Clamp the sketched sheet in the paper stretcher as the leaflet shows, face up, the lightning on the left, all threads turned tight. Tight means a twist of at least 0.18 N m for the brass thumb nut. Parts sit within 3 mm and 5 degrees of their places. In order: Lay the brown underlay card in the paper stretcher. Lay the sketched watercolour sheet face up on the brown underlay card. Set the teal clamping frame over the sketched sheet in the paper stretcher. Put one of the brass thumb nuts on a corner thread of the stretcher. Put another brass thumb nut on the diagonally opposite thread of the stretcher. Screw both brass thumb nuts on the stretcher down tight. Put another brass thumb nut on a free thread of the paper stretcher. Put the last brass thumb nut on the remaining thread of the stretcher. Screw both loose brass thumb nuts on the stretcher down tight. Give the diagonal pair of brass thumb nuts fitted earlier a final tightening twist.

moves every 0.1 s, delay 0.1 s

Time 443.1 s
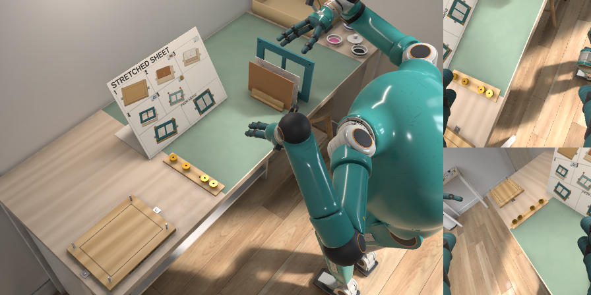C548 R551702539426545450464536586126t500425646i512574647m488574647e616724620 L532720457492581558589532468126t500575645i512426647m488426647e566727379

hold
R500497500 L500498500e494503501
R501491499e503490500 L500492500e480507505
R501484499e505482499 L500485500501500500500e471506508
R501478499501500501500e507475499 L501479500e470498509
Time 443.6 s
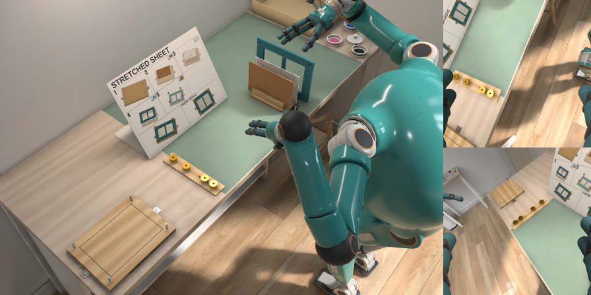C548 R551699539426545450464536586126t500425646i512574647m488574647e617721620 L532718457492581558589532468126t500575645i512426647m488426647e562728380

R501472499e507471498 L501474499500500501500e470492512
R501476500e506475497 L501476499e475489511
R501478499e507477497 L500478500500500500500e483487508
R501479499e509476497 L500480500e488486506
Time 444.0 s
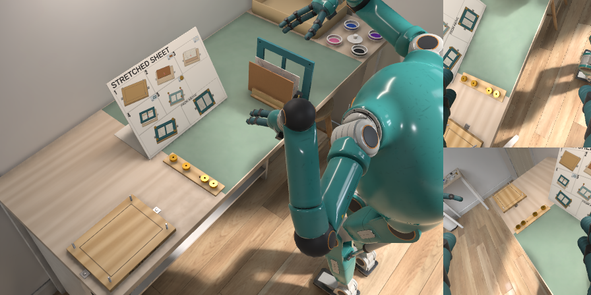C548 R551688538425545451464535587126t500425646i512574647m488574647e619710619 L532707456491581559589533468126t500575645i512426647m488426647e550726385

R501478499501500501500e510476497 L501479500500500500500e489485505
R501479499e511477496 L501480500e490485505
R501478499e513475495 L501478500500500501500e491483505
R500478500e515475494 L501478500e492482504
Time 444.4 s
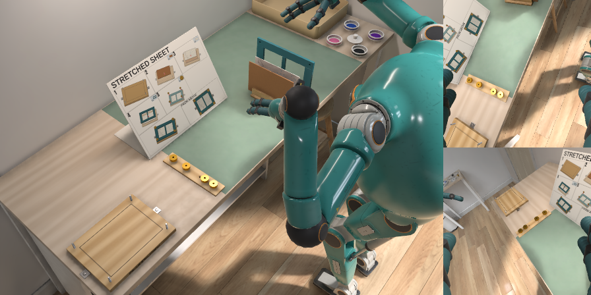C548 R552678538425545451463533587126t500425646i512574647m488574647e623700618 L533698456491580559589533468126t500575645i512426647m488426647e545719387

R500478500e516476493 L500478500e492481505
R500479500e517477492 L500479501e492482505
R498484502499500499500e519480491 L499483502500500499500e493484505
R497493504e520487490 L498490503499500498500e497488503
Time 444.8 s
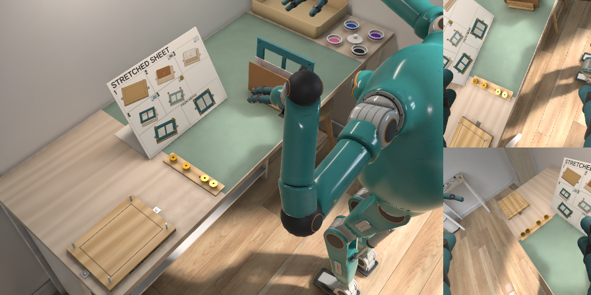C548 R552669538425545451463533587126t500425646i512574647m488574647e630688614 L533688456490580559589534468126t500575645i512426647m488426647e541711389

R496501504498500499500e512497494 L496497503e497494503
R496505503 L497501502499500499500e497500503
hold
hold
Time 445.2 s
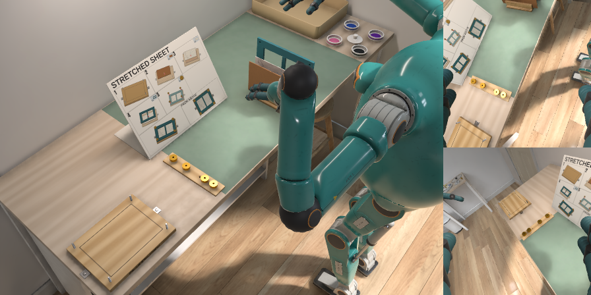C548 R550670539426545450464537586126t500425646i512574647m488574647e636687612 L532688457493582557590531468126t500575645i512426647m488426647e540708390

hold
R513509513502506496500t500502500i500498500m500498500 L494507517504501502500t500497500i500503500m500503500e508501493
R522520529504512492500t500511500i500489500m500489500 L486516537507502503500t500489500i500511500m500511500e514501487
R526525536505514491500t500512500i500488500m500488500 L484521545508503504500t500488500i500512500m500512500e509503493
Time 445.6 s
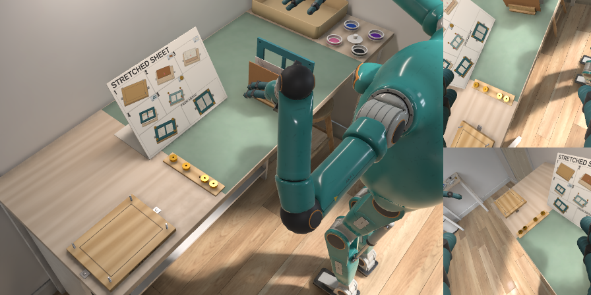C548 R553672543425549455470536589126t500426646i512572647m488572647e637686613 L529690462492579561589533468126t500573646i512428647m488428647e540708390

R526526535505513491500t500511499i500489499m500489499 L483520545509503504500t500489500i500511500m500511500e501506501
R525526534504513491500t500508499i500490499m500490499 L482520544510502504500t500492500i500511500m500511500e497511505
R525525534504514491500t500506500i500489500m500489500 L483520544510502504500t500494500i500511500m500511500e492514511
R525525534505514491500t500505500i500488500m500488500 L485519544509502503500t500495500i500511500m500511500e490510512
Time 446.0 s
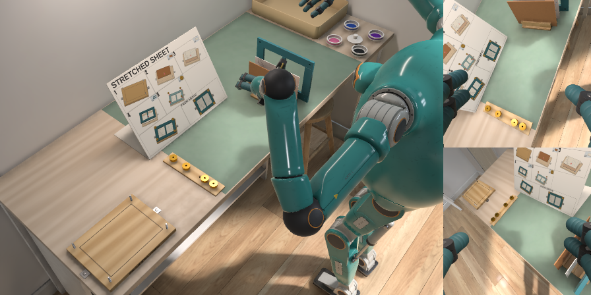C548 R564684559425560474493532594099t500441645i512557646m488557646e653686618 L522699481491571570586541470099t500559646i512443647m488443647e542710389

R525525535505513490500t500506500i500487500m500487500 L486518544508501501500t500495500i500511500m500511500e490505510
R525524534505513491500t500507500i500488500m500488500 L489516540507499498500t500493500i500511500m500511500e491498508
R525525534505514491500t500508500i500488500m500488500 L493515537506498494500t500492500i500511500m500511500
R524526534504514491500t500509500i500488500m500488500 L498513535505496489500t500491500i500512500m500512500
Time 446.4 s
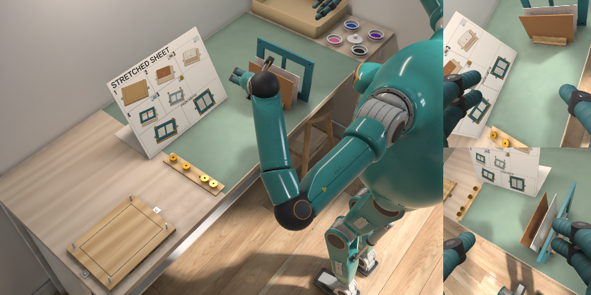C548 R575695575430571494516525596078t500448646i512542647m488542647e667685621 L516706499492563577586543474079t500553646i512456647m488456647e537711393

R524526535504513490500t500509500i500488500m500488500 L501511534503495486500t500491500i500512500m500512500
R524525535504513491500t500509500i500488500m500488500 L504510533502495484500t500491500i500512500m500512500
R524526535505514491500t500509500i500488500m500488500 L506509533501494483500t500492500i500512500m500512500
R525526534505514491500t500512500i500488500m500488500 L509509535499494482500t500489500i500513500m500513500
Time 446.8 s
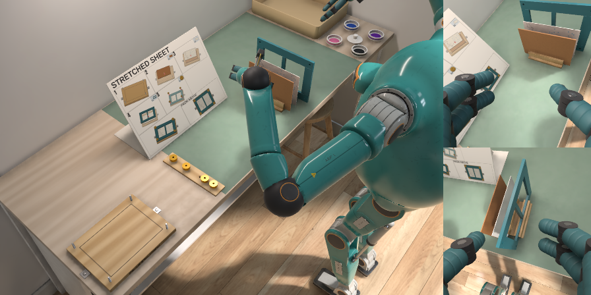C548 R585705588439579509535517592056t500457646i512530647m488530647e679685621 L517711512499561579594527480058t500543646i512468647m488468647e531705399

R524525535505513491500t500512500i500495500m500495500 L512510536498494482500t500488500i500506500m500506500
R524526536504514491500t500512500i500495500m500495500 L515510538497494483500t500488500i500506500m500506500
R522525532504513491500t500512500i500497500m500497500 L517510539496494484500t500487499i500504499m500504499
R514515520503508494500t500503499i500497499m500497499 L519511540494493484500t500496499i500504499m500504499
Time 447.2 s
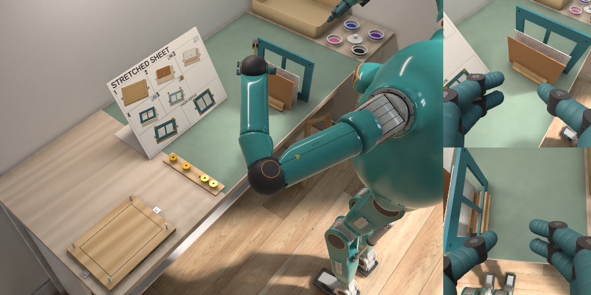C548 R597718606456586527557503582031t500472646i512520647m488520647e688686620 L522716529509563577599498490032t500529646i512479647m488479647e522702411

Rt500512496i500489497m500489497 L522512540493493485500t500487496i500512497m500512497
Rt500503500i500499500m500499500 L524512539492492486500t500497500i500501500m500501500
Rt500511497i500494498m500494498 L526513539491491487500t500489497i500506498m500506498
R500500500t500499502i500504502m500504502 L527515537490490490500t500501501i500495501m500495501
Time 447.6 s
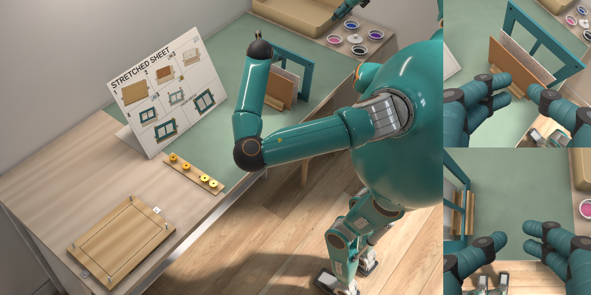C548 R599721609461587531561499579016t500481644i512514645m488514645e689686619 L531721544515568572597477501015t500519644i512487645m488487645e514707433

Rt500499501i500504501m500504501 L527516536489489491500t500501501
Rt500497502 L525517533489488493500t500503502
L523517529489487496500i500498501m500498501
L519517525489486499500
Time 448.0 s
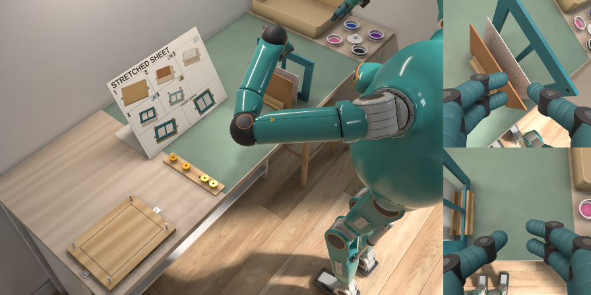C548 R599721609461587531561499579019t500481645i512517646m488517646e689686619 L542728560515577563592465521019t500519645i512483646m488483646e512709457

L515517522490485501500e507492542
L508516518492484503500e507490535
L502514515494483504500
L498512512495483506500
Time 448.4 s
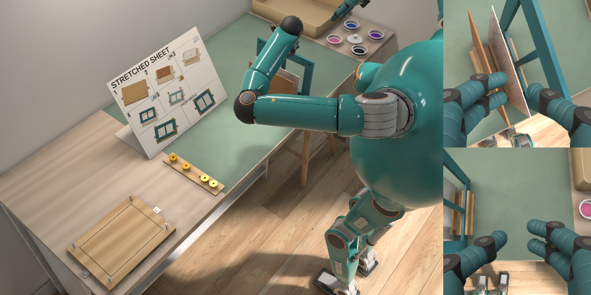C548 R599721609461587531561499579020t500481645i512518646m488518646e689686619 L547737570500586551583472548020t500519645i512482647m488482647e515706475

L493510511496483507500
L489508509497484508500
L487506507498485508500
L491503504500490506500
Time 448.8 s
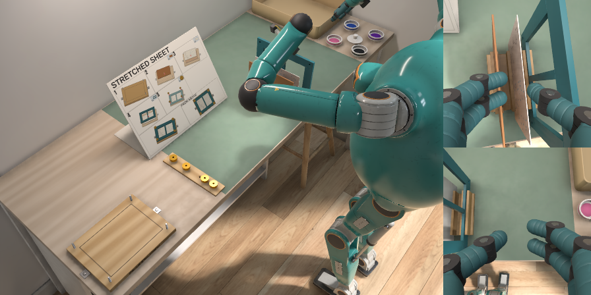C548 R599721609461587531561499579020t500481645i512518646m488518646e689686619 L543741574479588543571483568020t500519645i512482647m488482647e519705486

hold
hold
hold
L496513497503503496500
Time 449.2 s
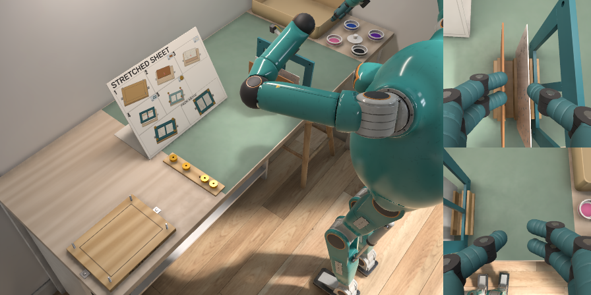C548 R599721609460587531561499579020t500481645i512518646m488518646e690686619 L542742575473587542567486573020t500519645i512482647m488482647e520704488

L492525494506506493500
L492530493506505494500
L496525496504503497500
L500522499
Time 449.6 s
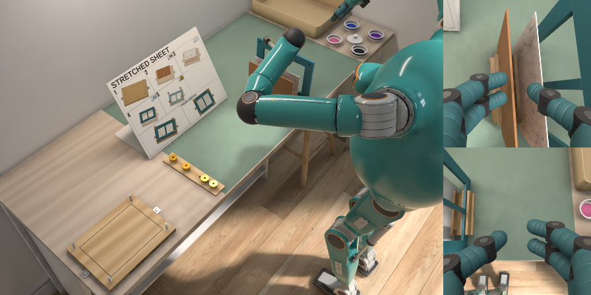C548 R599721609461587531561499580020t500481645i512518646m488518646e690686619 L539751573482585549570476567020t500519645i512482647m488482647e517711480

L501518501
L500511500
hold
hold
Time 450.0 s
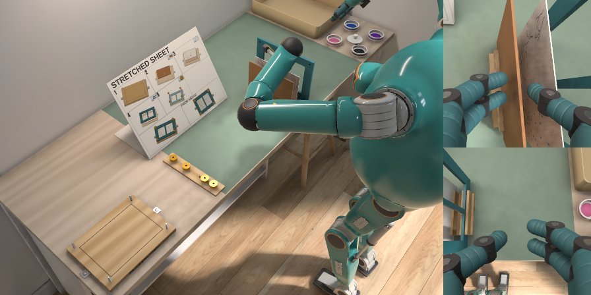C548 R599721609461587531561499579020t500481645i512518646m488518646e690686619 L539758573483585550570475566020t500519645i512482647m488482647e518716477

Lt500496500i500504500m500504500
Lt500495500i500505500m500505500
Lt500495500i500505500m500505500
Lt500495500i500505500m500505500
Lt500495500i500505500m500505500
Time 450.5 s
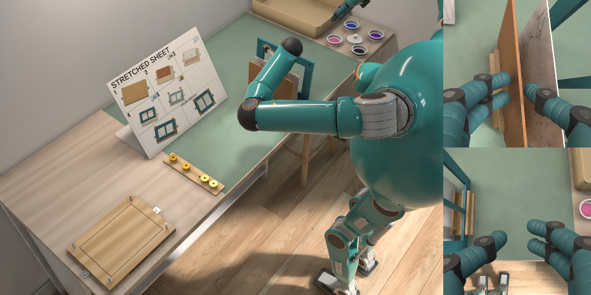C548 R599721609460587531561499579020t500481645i512518646m488518646e690686619 L539758573483585550570475566013t500515645i512485647m488485647e518716477

Lt500495500i500505500m500505500
Lt500495500i500505500m500505500
Lt500495500i500506500m500506500
Lt500496498i500503498m500503498
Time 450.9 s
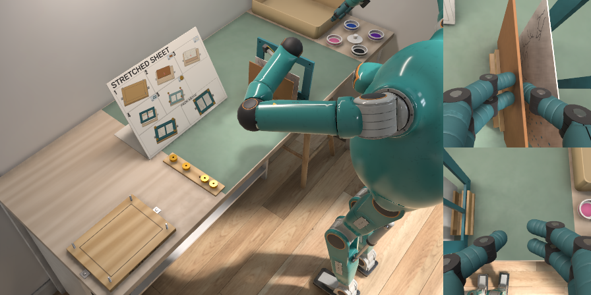C548 R599721609460587531561499579020t500481645i512518646m488518646e690686619 L539758573483585550570475566002t500510646i512491647m488491647e518716477

Lt500488493i500509495m500509495
Lt500481489i500514492m500514492
Lt500480488i500516492m500516492
Lt500481489
Li500515493m500515493
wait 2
R493497495492500500500 L501491501497498503500
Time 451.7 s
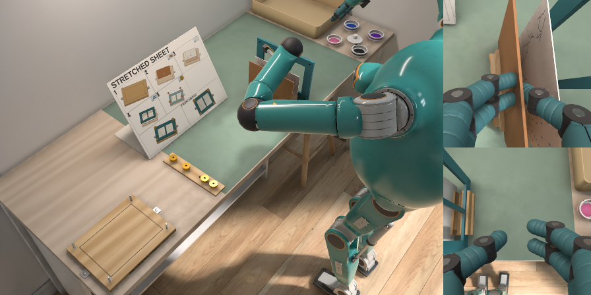C548 R599721609460587531561499579020t500481645i512518646m488518646e690686619 L539758573483585550570475567000t500508645i512493646m488493646e518716477

R485494490484500501500 L501482501494495505500
R481493489481500501500 L499476499492494507500
R481494488481500500500 L497475495492494507500
R482494488481500500500 L494472490493495506500
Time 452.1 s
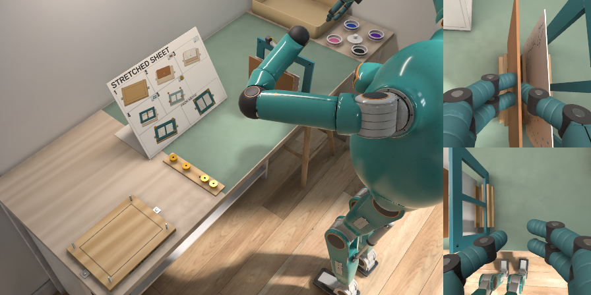C548 R594719605460591514561514578020t500481645i512518646m488518646e685687620 L539751572475587542568485572000t500507644i512493646m488493646e519710484

R482494488481500501500 L492471484494497506500
R481494488481500501500 L489469478495499505500
R481494488481500501500 L487469473497500503500
R482494488481500501500 L486470469498502501500t500483491
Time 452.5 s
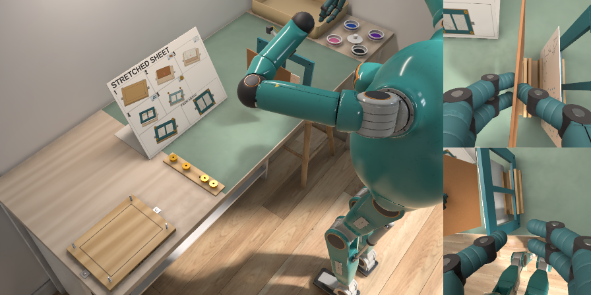C548 R585716599460591485561538569020t500481645i512518646m488518646e677691621 L535737564465588532565498576000t500507644i512492646m488492646e518700485

R482495488481500500500 L486470466499503501500
R482495488481500500500 L485470465500503501500
R481495488481500501500 L485470465500503500500
R482495489481501501500 L485470465500504500500
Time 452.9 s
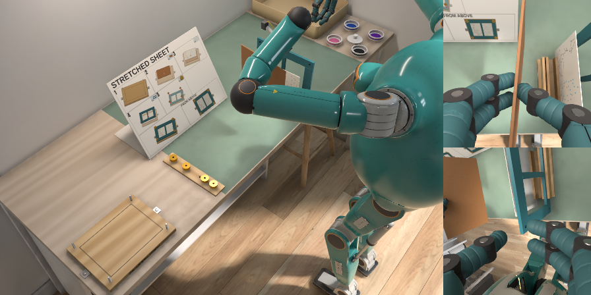C548 R578714594460584463561554557020t500481645i512518646m488518646e669695621 L530725551465587533568500573000t500507644i512492646m488492646e513693471

R482495489481501500500 L485470466500504500500
R482496488481500500500 L485470465500503501500
R482497488482500500500 L485471465500503501500
R483498490487500500500 L485471465500504500500
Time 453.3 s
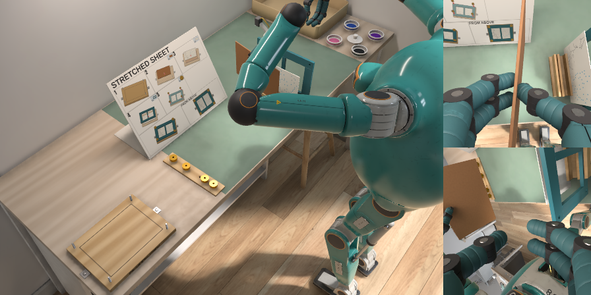C548 R570712588460570441562568539020t500481645i512518646m488518646e661701620 L524712536466587536572500570000t500507644i512492646m488492646e511685453

R484500491492500499500 L486471467500503500500
R487503492499501498500 L491482480500502500500
R489506495506501497500
R490508497512500496500 L500500500499500500500
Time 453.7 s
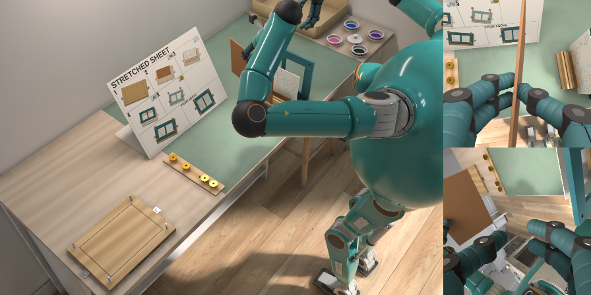C548 R563712583461564434564571531020t500481645i512518646m488518646e655704619 L518701523467586538575500566000t500507644i512492646m488492646e513680438

R491510498516500496500 L500500501
R492511497519500496500
R492511498519501495500 Lt500484492i500516492m500516492
R492511498519501495500
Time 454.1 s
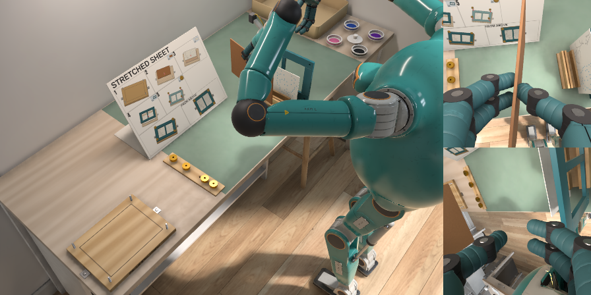C548 R560716583465578448567560544020t500481645i512518646m488518646e649698618 L518701524467587537575500566000t500507644i512492646m488492646e513680438

R492511498519501495500
R492511498519500495500
R492512497518500495500
R492512497518500495500
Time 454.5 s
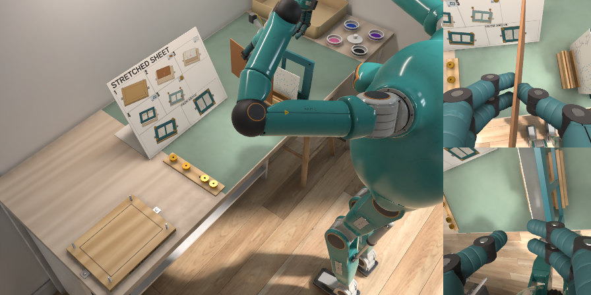C548 R556721582471592473571540558020t500481645i512518646m488518646e642691615 L518701524467587537575500566000t500507644i512492646m488492646e513680438

R491512497519501495500
R491512498519501495500
R492512498518500495500
R492512497518500495500
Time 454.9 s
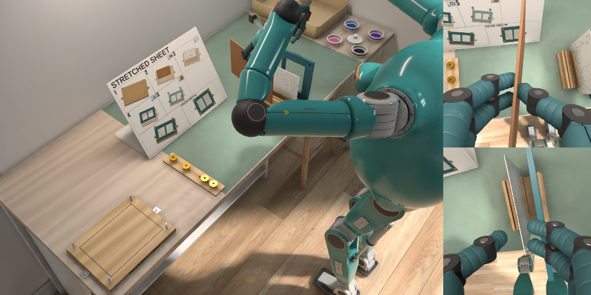C548 R553727582477597499573517566020t500481645i512518646m488518646e633686611 L518701524467587537575500566000t500507644i512492646m488492646e513680438

R492512497519500495500
R492513497519500495500
R492513497518501495500
R492513498518501495500
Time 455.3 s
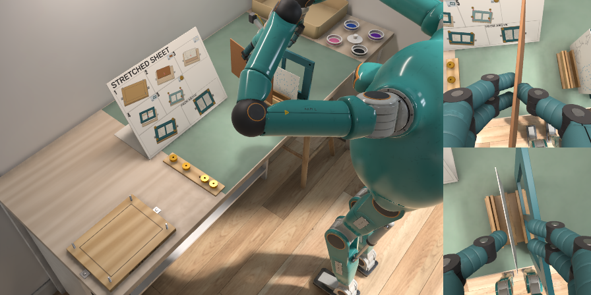C548 R549733581486594530573490567020t500481645i512518646m488518646e623683604 L518701524467587537575500566000t500507644i512492646m488492646e513680438

R491513498519500495500
R491513497519500495500e476489474
R493512497517500496500e479488474
R495507499511500498500
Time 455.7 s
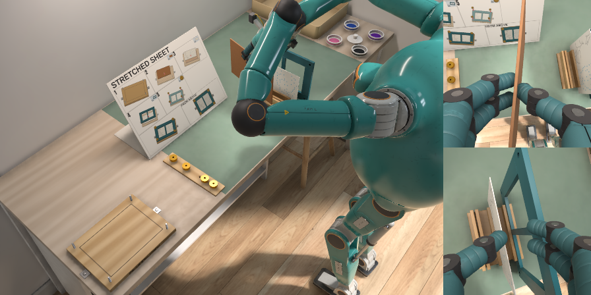C548 R546738581492583555572467561020t500481645i512518646m488518646e612681594 L518702524467587537575500566000t500507644i512492646m488492646e513680438

hold
hold
hold
R502512499
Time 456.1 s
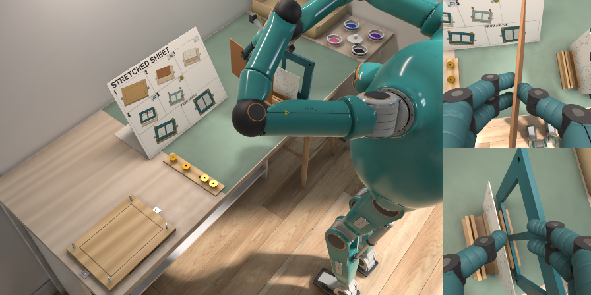C548 R545739581493580560572462559020t500481645i512518646m488518646e609679589 L518701524467587537575500566000t500507644i512492646m488492646e513680438

R503523498
R503528498
R502527499 L500500500
R501525499
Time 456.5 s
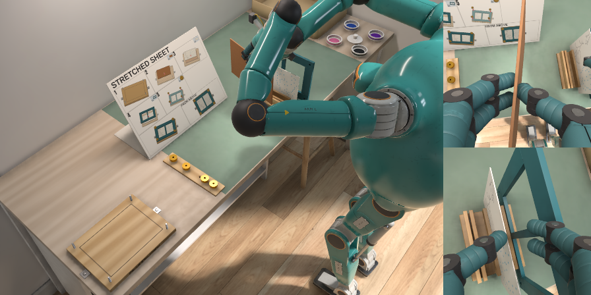C548 R546747581493580560572463559020t500481645i512518646m488518646e608684590 L518702524467587537575500566000t500507644i512492646m488492646e513680438

R500522500
R500518500
R500515500
R500508500
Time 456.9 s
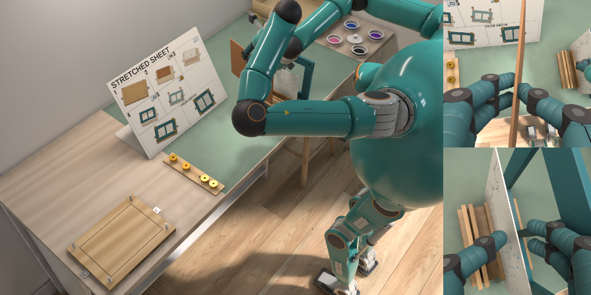C548 R546757580493580560572463559020t500481645i512518646m488518646e608689589 L518701524467587537575500566000t500507644i512492646m488492646e513680438

hold
hold
Rt500505500i500495500m500495500
hold
Rt500505500i500495500m500495500
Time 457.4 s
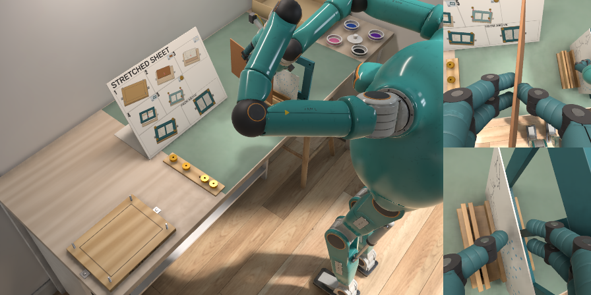C548 R546759580493580559572463559016t500483645i512516647m488516647e608690589 L518701524467587537575500566000t500507644i512492646m488492646e513680438

Rt500505500i500495500m500495500 Lt500485493i500517492m500517492
Rt500505500i500495500m500495500
Rt500505500i500495500m500495500
Rt500505500i500495500m500495500
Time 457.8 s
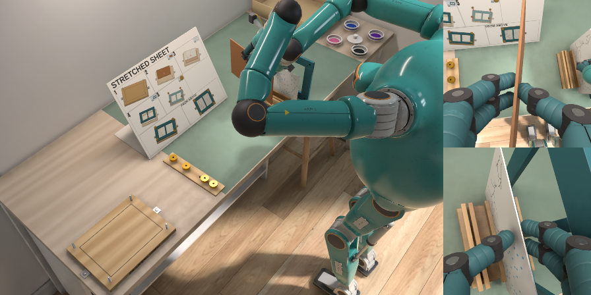C548 R546759580493580559572463559006t500488645i512511647m488511647e608690589 L518701524467587537575500566000t500507644i512493646m488493646e513680438

Rt500505500i500495500m500495500
Rt500501500i500499500m500499500
Rt500506496i500495497m500495497
Rt500512493i500490495m500490495
Rt500516491i500487494m500487494
hold
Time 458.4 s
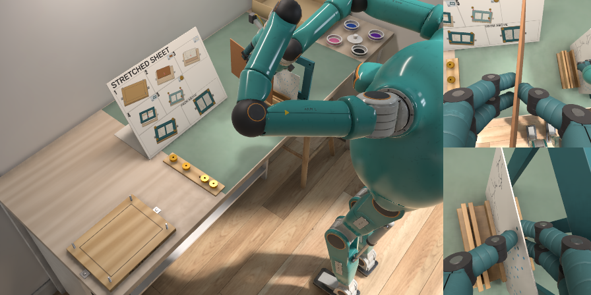C548 R546759580493580559572463559000t500493644i512507646m488507646e608690589 L518702524467587537575500566000t500507644i512493646m488493646e513680438

R500495500497498502500
R500487501492495506500
R500479501489492509500
R500477499488492510500m500489495
R499474498488492509500
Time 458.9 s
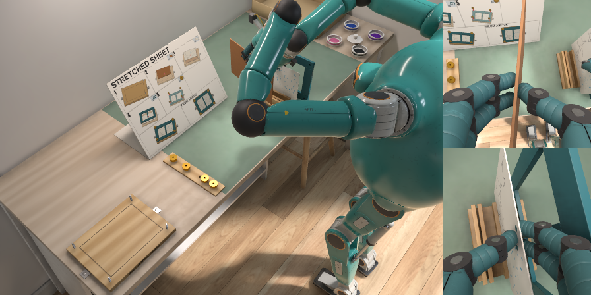C548 R546754580483585551570474567000t500493644i512506646m488506646e613687596 L518701524467587537575500566000t500507644i512493646m488493646e513680438

R499470497489493508500
R500464498491494507500
R501460499493495505500
R503454500495497503500
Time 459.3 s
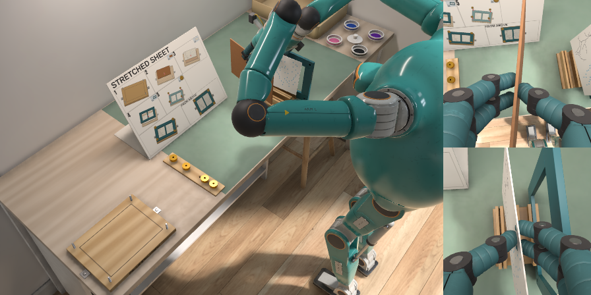C548 R545743579469588535565492576000t500493644i512506646m488506646e623682604 L518701524467587537575500566000t500507644i512493646m488493646e513680438

R505450500497499502500
R505448501497499501500
R506448502497499501500
R509451504
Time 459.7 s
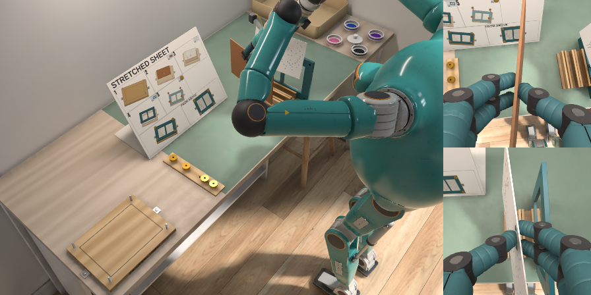C548 R547720579464589527562501579000t500493644i512506646m488506646e629672606 L518701523467587537575500566000t500507644i512493646m488493646e513680438

R514459506499499500500
R520468510
R527478516500500501500
R535488521501500501500
